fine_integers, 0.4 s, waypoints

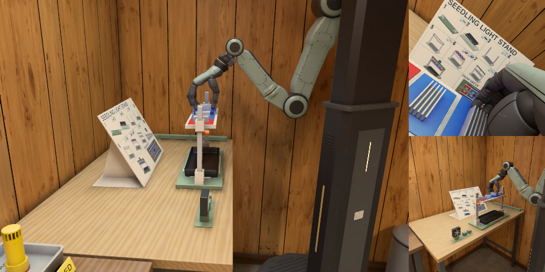R 273 432 265, -2 -3 -100, 48 88 -3, 51, tips 20 21 149, 28 91 150, 5 91 150, -17 85 146. Base. Camera -894 966 489, 88 -40 -27, -41 -91 1
27288,43228,26489,-7719,-30345,478,5121,2017,2064,14855,2750,9074,14998,496,9115,14977,-1653,8465,14567,0,0,0

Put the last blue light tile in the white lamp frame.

27248,43218,25530,-7720,-30347,487,3630,2096,3366,14660,2735,8234,14890,507,8597,14872,-1655,8460,14571,1,0,3
